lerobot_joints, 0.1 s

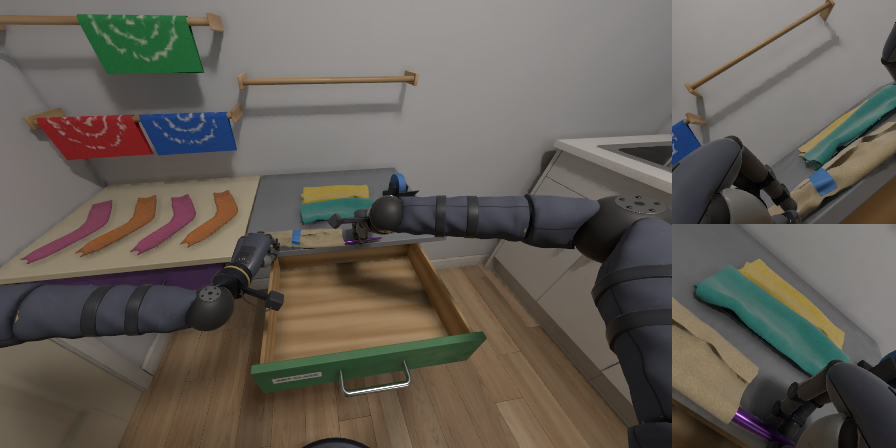R joints 96 31 -105 102 49 -62 78, 611 -70 815, 12 2 -99, 98 12 12, 6, tips 15 36 124, 24 57 126, 6 57 126, -10 42 56, -22 41 51. L joints 84 58 -111 132 -16 -65 106, 541 155 837, 65 -16 -74, -74 10 -67, 0, tips 15 -43 124, 17 -54 126, 6 -43 69, -10 -41 61, -21 -40 55. Torso joints 534. Base. Head 0 39. Camera 136 0 1256, 78 0 -63, 0 -100 0
{"right_j1.pos": 96.4, "right_j2.pos": 31.0, "right_j3.pos": -104.9, "right_j4.pos": 101.6, "right_j5.pos": 49.1, "right_j6.pos": -61.8, "right_j7.pos": 78.5, "right_grip.pos": 6, "right_thumb_x.pos": 14.7, "right_thumb_y.pos": 36.2, "right_thumb_z.pos": 124.5, "right_index_x.pos": 24.4, "right_index_y.pos": 57.0, "right_index_z.pos": 125.7, "right_middle_x.pos": 6.4, "right_middle_y.pos": 56.9, "right_middle_z.pos": 125.5, "right_ring_x.pos": -9.7, "right_ring_y.pos": 41.7, "right_ring_z.pos": 56.4, "right_little_x.pos": -21.8, "right_little_y.pos": 41.5, "right_little_z.pos": 51.5, "left_j1.pos": 84.1, "left_j2.pos": 57.9, "left_j3.pos": -110.8, "left_j4.pos": 132.2, "left_j5.pos": -15.6, "left_j6.pos": -65.0, "left_j7.pos": 106.1, "left_grip.pos": 0, "left_thumb_x.pos": 15.0, "left_thumb_y.pos": -42.6, "left_thumb_z.pos": 123.5, "left_index_x.pos": 16.8, "left_index_y.pos": -54.2, "left_index_z.pos": 125.6, "left_middle_x.pos": 6.3, "left_middle_y.pos": -43.4, "left_middle_z.pos": 68.6, "left_ring_x.pos": -9.6, "left_ring_y.pos": -41.2, "left_ring_z.pos": 60.8, "left_little_x.pos": -21.5, "left_little_y.pos": -40.0, "left_little_z.pos": 55.2, "t1.pos": 533.8, "forward.pos": 0.0, "left.pos": 0.0, "turn_left.pos": 0.0, "pan.pos": 0.0, "tilt.pos": 39.0}

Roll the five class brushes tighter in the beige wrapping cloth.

{"right_j1.pos": 96.3, "right_j2.pos": 33.2, "right_j3.pos": -104.9, "right_j4.pos": 102.0, "right_j5.pos": 49.2, "right_j6.pos": -60.8, "right_j7.pos": 77.0, "right_grip.pos": 0, "right_thumb_x.pos": 15.8, "right_thumb_y.pos": 48.9, "right_thumb_z.pos": 120.8, "right_index_x.pos": 22.6, "right_index_y.pos": 51.0, "right_index_z.pos": 123.6, "right_middle_x.pos": 5.6, "right_middle_y.pos": 51.0, "right_middle_z.pos": 122.6, "right_ring_x.pos": -10.2, "right_ring_y.pos": 42.6, "right_ring_z.pos": 55.9, "right_little_x.pos": -21.3, "right_little_y.pos": 41.1, "right_little_z.pos": 51.8, "left_j1.pos": 84.0, "left_j2.pos": 57.9, "left_j3.pos": -110.8, "left_j4.pos": 132.2, "left_j5.pos": -15.6, "left_j6.pos": -65.0, "left_j7.pos": 106.1, "left_grip.pos": 0, "left_thumb_x.pos": 15.1, "left_thumb_y.pos": -45.8, "left_thumb_z.pos": 122.1, "left_index_x.pos": 16.6, "left_index_y.pos": -51.4, "left_index_z.pos": 124.8, "left_middle_x.pos": 6.2, "left_middle_y.pos": -43.3, "left_middle_z.pos": 69.2, "left_ring_x.pos": -9.7, "left_ring_y.pos": -41.1, "left_ring_z.pos": 61.3, "left_little_x.pos": -21.2, "left_little_y.pos": -40.0, "left_little_z.pos": 55.9, "t1.pos": 533.8, "forward.pos": -0.1, "left.pos": 0.0, "turn_left.pos": 0.0, "pan.pos": -0.1, "tilt.pos": 39.0}
